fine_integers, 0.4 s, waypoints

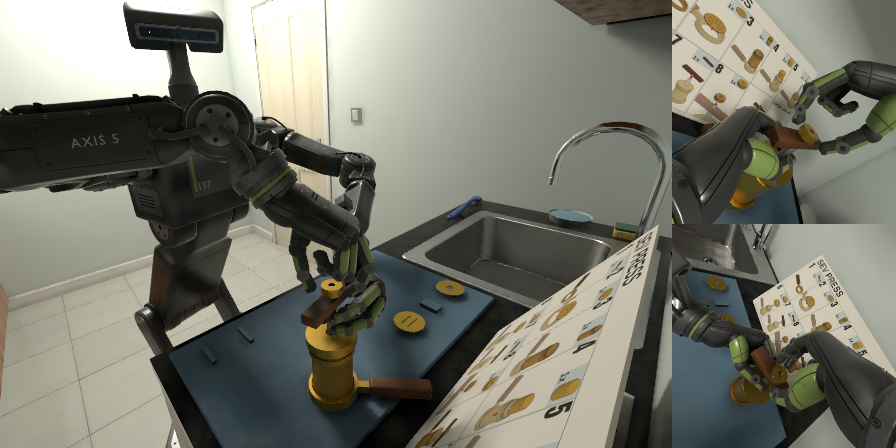R 552 -202 200, 0 0 -100, 88 48 0, 36, tips 15 21 124, 24 73 125, 6 72 126, -10 41 66, -21 39 59. L 554 -202 142, -8 -99 -15, -100 8 -1, 5, tips 15 -35 124, 24 -54 125, 7 -55 125, -11 -43 56, -22 -41 51. Base. Camera 743 -488 420, -49 79 -37, 85 52 -3
55173,-20168,19978,-15978,-27007,-25,3601,1498,2124,12433,2396,7255,12515,649,7195,12554,-976,4052,6608,-2105,3948,5920,55355,-20212,14243,12486,-13635,10859,503,1547,-3473,12397,2428,-5422,12511,677,-5530,12454,-1063,-4322,5602,-2182,-4144,5104,0,0,0

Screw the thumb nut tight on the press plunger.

55290,-20207,19686,-15989,-26992,-16,746,1586,3807,12070,2329,6287,12362,555,6127,12293,-976,4052,6308,-2105,3948,5720,55275,-20280,14236,12478,-13554,10867,0,1531,-5290,11709,2304,-4931,12337,573,-4428,11841,-1072,-4282,5557,-2130,-4146,5115,8,-12,-2
